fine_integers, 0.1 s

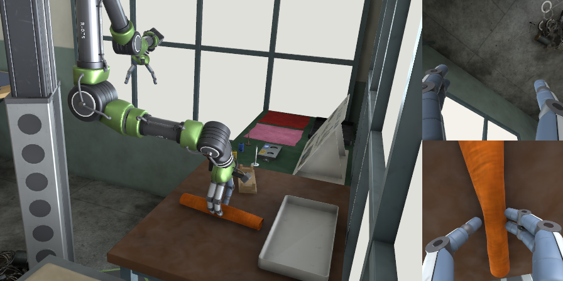R 409 -324 28, -1 -2 -100, -69 -72 2, 35, tips 0 -26 146, 12 26 147, -12 26 147. L 254 741 164, 0 0 -100, -100 0 0, 126, tips 0 75 145, 12 -74 147, -12 -74 147. Base. Camera 125 -1246 593, 24 90 -35, 97 -24 5
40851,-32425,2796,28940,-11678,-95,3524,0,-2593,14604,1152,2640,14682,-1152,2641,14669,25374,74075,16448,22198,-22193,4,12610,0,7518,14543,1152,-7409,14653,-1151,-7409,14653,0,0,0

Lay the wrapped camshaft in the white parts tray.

40864,-32462,1551,29138,-11788,50,1094,0,-1716,14605,1151,1438,14685,-1151,1486,14671,25384,74074,16434,22207,-22203,2,12610,0,7520,14542,1151,-7410,14652,-1152,-7410,14652,-3,-7,-3
